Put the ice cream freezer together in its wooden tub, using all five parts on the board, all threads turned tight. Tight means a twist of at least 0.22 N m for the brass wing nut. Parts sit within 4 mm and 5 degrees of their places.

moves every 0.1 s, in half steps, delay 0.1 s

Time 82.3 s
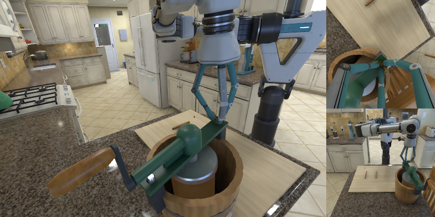C526 R535558340510599506583495444011t500490699i513506699m493507699e509501421

Rt500504499i490498497m506495498
R503492502499500502500t500499500i500499500m501500500
R506490502i501500500m499500500
R507490500t500498500i501500500m499501500
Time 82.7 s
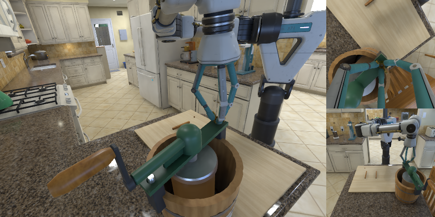C526 R535557340510599506583495444012t500489699i514507700m492507700e509501421

R510490499t500498500i501501500m498501500
R513490494t500497500i502502500m498502500
R517488492t500491500i507505500m491504500
R520490491t500484500i511507500m486506500
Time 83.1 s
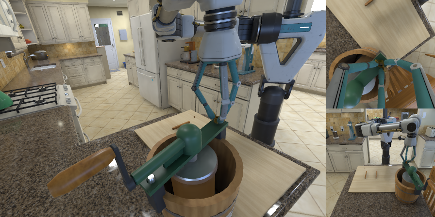C526 R536556339509599506583496444018t500485699i516508700m490508700e509501420

R520492491t500478500i513508500m484508500
R520496491t500479500i514509500m484508500
R518496490t500485500i514509500m485508500
R518496490t500488500i515509499m485508499
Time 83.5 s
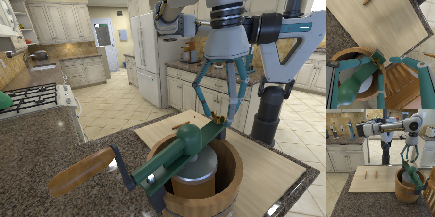C526 R538555338509599506583496444054t500464699i529516700m474516700e511500418

R518496490t500488500i515509499m485508499
R518496490t500486500i515509500m485509500
R518496490t500485500i515508500m485509500
R520498491t500484500i515508500m485508500
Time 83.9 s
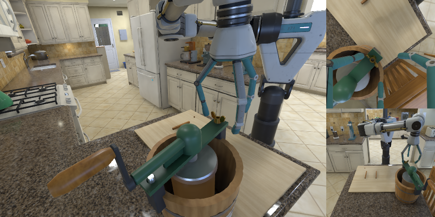C526 R540555336509599506583496444096t500446699i548528699m454526699e512500416

R520498491t500484500i514508500m485508500
R520498491i508505500
R516496494t500495500i502502500
R510496495
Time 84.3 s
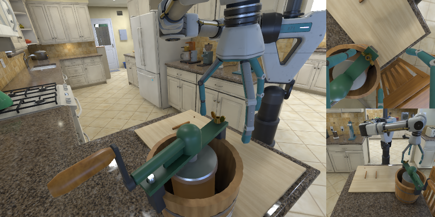C526 R543555334509599506583496444143t500423700i568539700m433538700e513500414

hold
hold
hold
R515498495499500502500
R524500492
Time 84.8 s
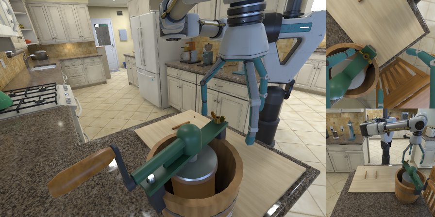C526 R544555333509599506583496444144t500422700i568540700m432539700e514500413

R538498503
R547496516
R552492515
R557492501
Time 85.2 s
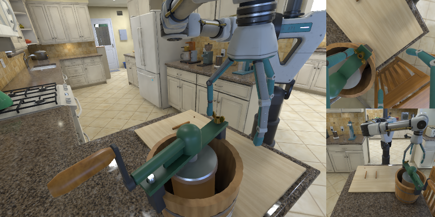C526 R549555333509599506583496444145t500420699i568540700m432539700e514500412

R549494477
R535498458t500503501
R511500450
R490502450t500505501
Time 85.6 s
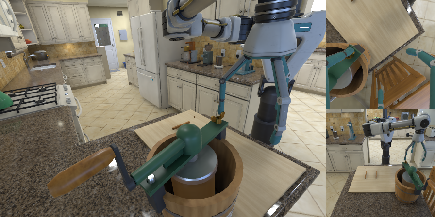C526 R556554331509599506583496444146t500419699i568540700m432539700e517499408

R469504463
R454506482t500503500
R451504506
R455502528
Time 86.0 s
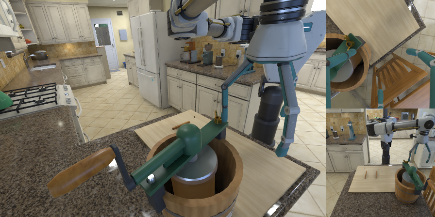C526 R553555324509599506583496444142t500425700i568540700m432539700e520499404

R472498546t500497500
R493496555t500495499
R516494553t500494499
R536492543t500494499
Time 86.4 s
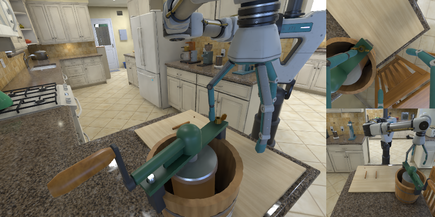C526 R547556330509599505583496444141t500426700i568540700m432539700e515500410

R553492521500500500500t500495499
R558492499
R551494473t500501500
R537498457t500503501
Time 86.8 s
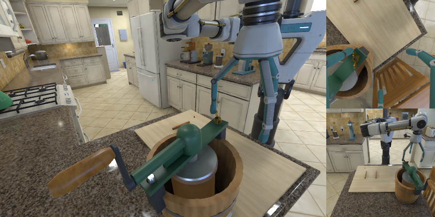C526 R553555335509600505583496444147t500417698i568540700m432539700e514500412

R514500449t500505501
R492502450t500506501
R469504463t500506501
R455504478t500505501
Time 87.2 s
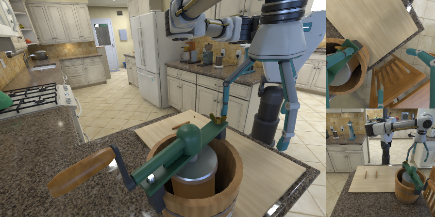C526 R556555327509599506583496444146t500419699i568540700m432539700e519500405

R450504503
R455502525e474498536
R471500545t500497500
R490496556t500495500
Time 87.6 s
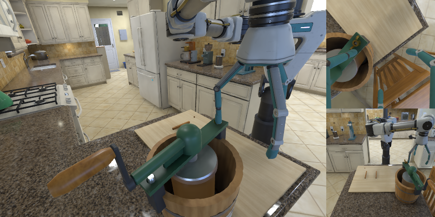C526 R549556325509599505583496444140t500427700i568540700m432539700e518500406

R514494555t500493499
R535492545t500494499
R551492524
R557492501
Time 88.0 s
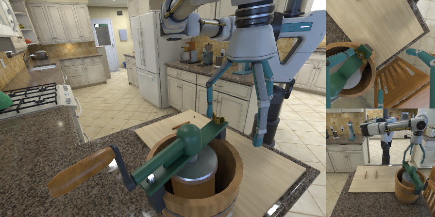C526 R548556333509600505583495445145t500421700i568540700m432539700e514499413

R552494475t500501500
R539498459t500503500
R517500449
R494502451t500505501
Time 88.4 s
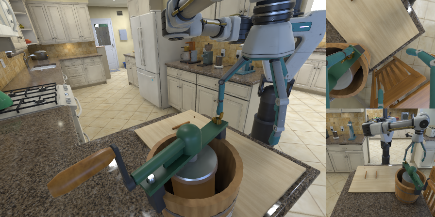C526 R556555332509599505583496444147t500417699i568540700m432539700e517499408

R470502461t500506501
R457504479t500505501
R448504502
R453504524
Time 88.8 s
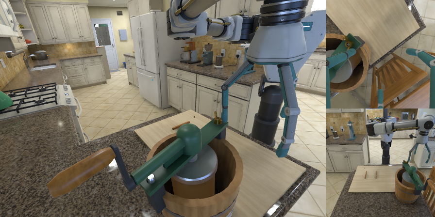C526 R553556325509599506583496444142t500424700i568540700m432539700e520499404

R469500544t500497500
R488496554t500495499
R513494554t500494499
R535492545t500495499
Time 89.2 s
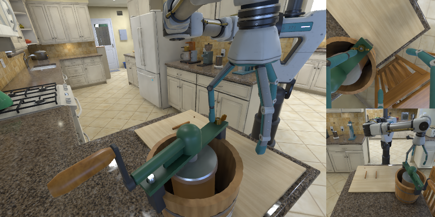C526 R547556329509599505583496444142t500425700i568540700m432539700e515500410

R551492524t500496499
R558492502
R553494477
R541496460
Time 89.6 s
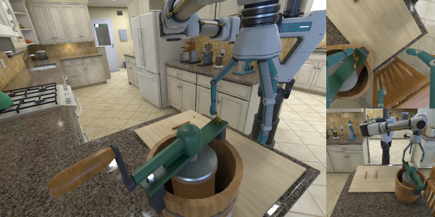C526 R552556335509600505583495445146t500418699i568540700m432539700e514500412

R518500450t500504501
R495502449t500505501
R473504461t500506502
R459504475t500505501
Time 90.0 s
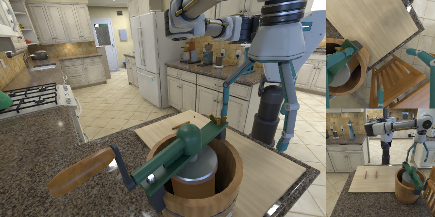C526 R557556328509599506583496444146t500419699i568540700m432539700e519499405

R465500491
R480492501
R493476507t500496500
R493462514t500493499
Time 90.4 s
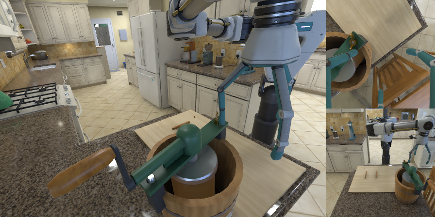C526 R551556324509599505583496444140t500428700i568540700m432539700e520499404

R477466542t500492499
R460480569t500491498
R465494565t500498500
R479498539t500501500
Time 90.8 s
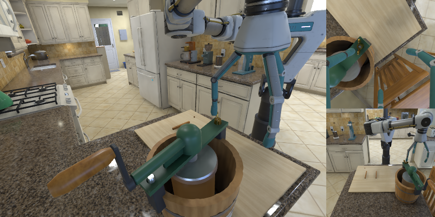C526 R548551329509599505583496444145t500420699i568540700m432539700e516498409

hold
hold
R508496498
hold
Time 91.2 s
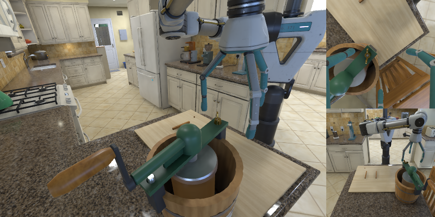C526 R544552334509599505583495444144t500421699i568540700m432539700e513498413

hold
R499498504t500503500i498498500m502499500
R495500508t500508500i493496500m507496500
R487502513t500512500i490494500m510494500
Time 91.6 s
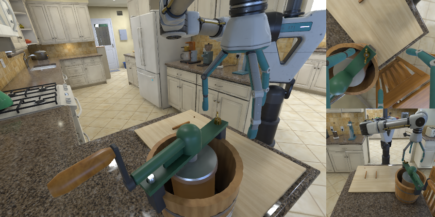C526 R545551334509599505583496444144t500422699i568539700m432539700e514498413

R481502519t500512500i490494500m510494500
R474506521t500512500i490494500m510494500
R473508523t500512500i490494500m510494500
R469502525t500512500i490494500m510494500
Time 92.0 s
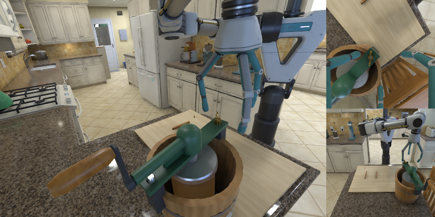C526 R542552336509599505583496444116t500436699i556532700m444532700e512499416

R469494525500498500500t500512500i490494500m510494500
R475492520498484499500t500512500i490494500m510494500
R488494511497466498500t500512500i490494500m511494500
R499496504495430497500t500512500i490494500m511494500
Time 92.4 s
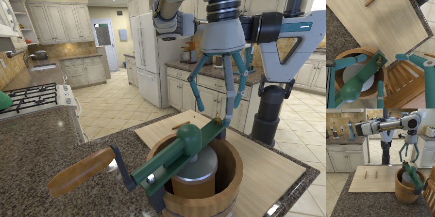C526 R536553339509599505583495445085t500453700i543525700m457524700e509499421

R504496501492400495500t500512500i490494500m511494500
R504496501490378493500t500512500i489494500m511494500e500502500
R504498501488370492500t500512500i489494500m511494500
R503498502487368494500t500505500i490494500m510494500
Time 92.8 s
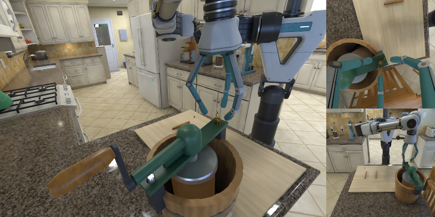C526 R535552340509599505598492483053t500469700i530517700m471517700e509500421

R504498501487368494500t500504500i495497500m505497500
R503498502487368494500
R503498502488368492500t500507498i494497498m506497498
R503498502488368492500t500501500i498499500m501500500
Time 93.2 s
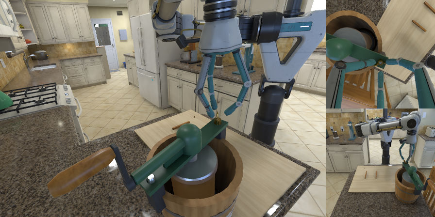C526 R535552340509599506576489564030t500479700i519511700m481511700e509500421

R504498501487368494500
R504496501487368494500i502501501m498501501
R504498501487374494500
R505512503492410495500e498504503
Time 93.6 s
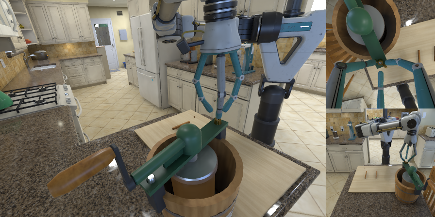C526 R535552340509599506510493599027t500480699i517510700m483510700e509502420

R507528504495450497500
R507534504
R505528503
R505518503
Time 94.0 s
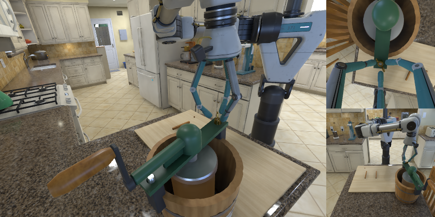C526 R536556340509599506470497595027t500480700i517510700m483510700e509503421

R506510502
hold
R504500501
hold
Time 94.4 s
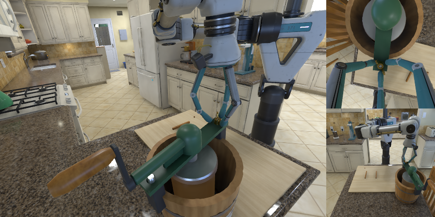C526 R536559341509599506470498595027t500480700i517510700m483510700e509504421

hold
R502498501t500505500i496497500m504497500
hold
R503498499t500505500i495497500m505497500
Rt500505500i495498500m505498500
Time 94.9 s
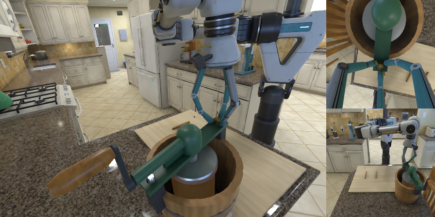C526 R536559340509599505470498595019t500484700i514508700m486508700e509504421

Rt500506500i495498500m505498500
R502498501t500506500i499500500m501500500
Rt500507499m500500499
R501498503502502501500t500507497i491495496m509495496
R501498503502512501500t500515493i479488491m522488491
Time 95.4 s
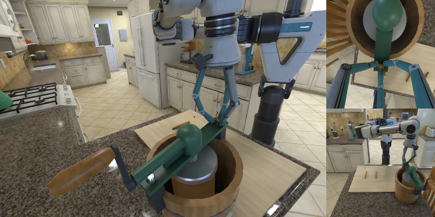C526 R536559340509599505470498595014t500488701i512507700m488507700e509504421

R502498504503524502500t500524489i470482485m531482485
R501498503503532502500t500526489i468482484m532483484
R501498503503534502500t500524490
R501498503503536502500m531484485
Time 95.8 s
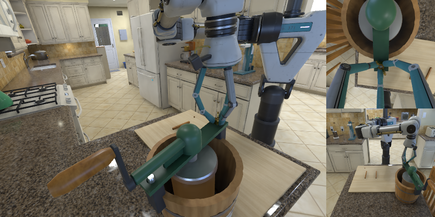C526 R536559340509599506480496598010t500490699i511506699m490505699e509504421

R501498503503536502500
R501498503503536502500
R501498503503536502500
R501498503503536502500
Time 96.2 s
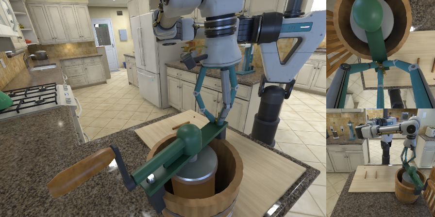C526 R536559340510599506500494600010t500490699i511506699m490505699e509504421

R501498503503538502500
R501498503503538502500
R501498503503538502500
R501498503503536502500
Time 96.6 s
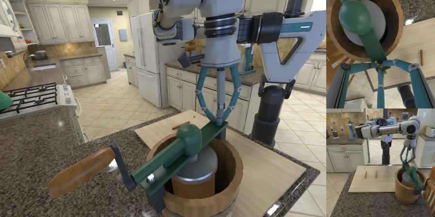C526 R536559340510599506520492598010t500490699i512505699m491506699e509504421

R499498504503534502500i466485484m529483485
R499498504503528502500
R499498504503522502500
R499498504501516503500i465487484m528482486
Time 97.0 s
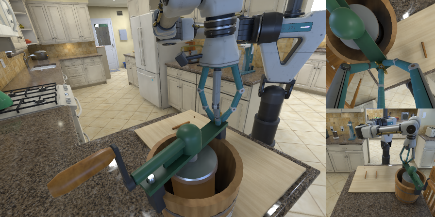C526 R536559340510599506540491591010t500490699i512504699m492507699e509504421

R499498504501514503500
R499498504501514503500
R499498504502514501500
R499498504502514501500i464487483m527481485
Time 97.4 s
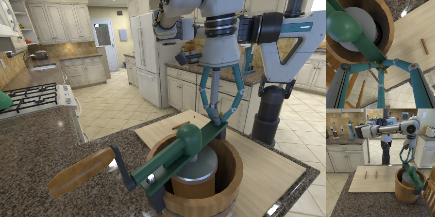C526 R536559340509599506547491588010t500490699i512505699m492507699e509504421

R499498504502514501500
R499498504502514501500
R499498504502512501500t501524490i463488483
R499498504502512501500
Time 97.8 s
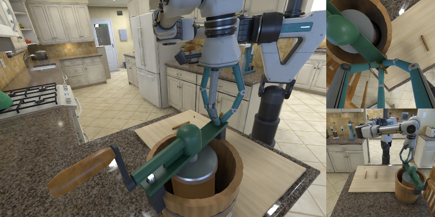C526 R536559340510599506553490584010t500490699i512505699m492507699e509504421

R501498506502514501500
R501498506502514501500
R501498506502514501500t501523490i463489483m526480485
R501498506502512501500
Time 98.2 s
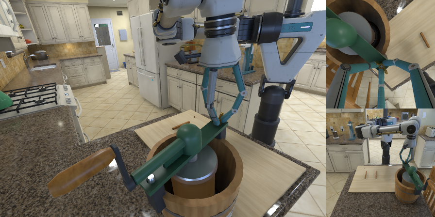C526 R536559340510599506558489580010t500490699i512505699m492507699e509504421

R501498506502514501500
R501498506502514501500
R501496506502516501500t501523491i462490483m526480486
R501496506502520501500t501523491
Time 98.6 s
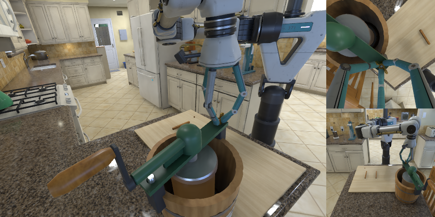C526 R536559340510599506564489576010t500490699i512505699m492507699e509504421

R501498506503528502500t501523491i461491483m525479486
R501498506502534504500t501523491
R501498506502536504500t501523491
R501498506503530502500t501523490i460491482
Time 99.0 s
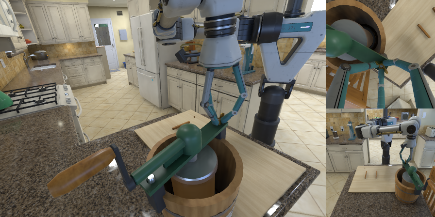C526 R536559340510599506574489566010t500490699i513505700m492507699e509504421

R501498506502524501500t502523491i460492482
R501498506502518501500t502523491m524478486
R502496508502516501500t502523491i459493482m523477486
R502496508502514501500t502522491i458493482
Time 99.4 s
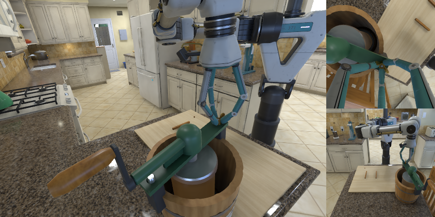C526 R536559339510599505582489556010t500491699i514505700m493507699e509504421

R502496508502514501500t502522491
Rt502522491
Rt502522491i458494481m522476486
Rt502522491i457494481
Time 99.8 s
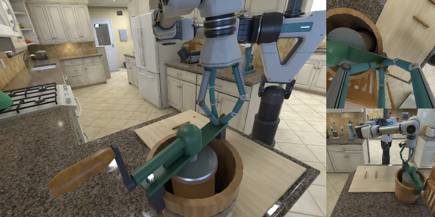C526 R536559339510599505585489551010t500490699i514505700m493507699e509504421

Rt502522491i457495481
Rt502522491
Rt502522491
R502498508500496500500t501511496i479494493m512488494
R502498508500482500500t500499500i500500501m501500500
R502498508500468500500i500501500m499500500
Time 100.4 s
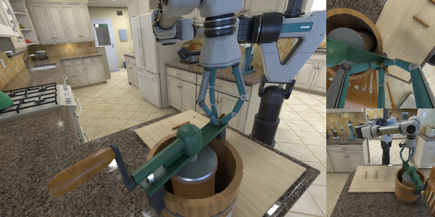C526 R536559340510599505585489552010t500490699i514505700m493507699e509504422

R502496508498462499500t500499500i501502500m499501500
R498486506498468499500t500499500m499501500
R498470503497480501500t500498500i502502500m498501500
R498452506493492503500t500491500i506505500m491505500
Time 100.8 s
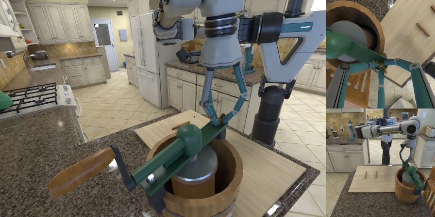C526 R536559340510599506574489567016t500487699i515506700m490508699e509504421

R502438508487498508500t500485499i510508499m484508499e493468522
R509430520479500515500t500479499i513509499m483508500
R515424531470502521500t500488500i508506500m490504500
R524426547464502522500t500497500
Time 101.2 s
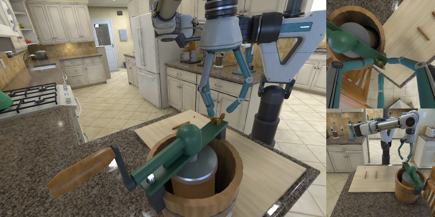C526 R535550341506600500571496570047t500469699i526514699m475515699e508499424

R528432559461502523500t500502501
R534440565461502523500
R533448567464502522500
R534458561468502520500
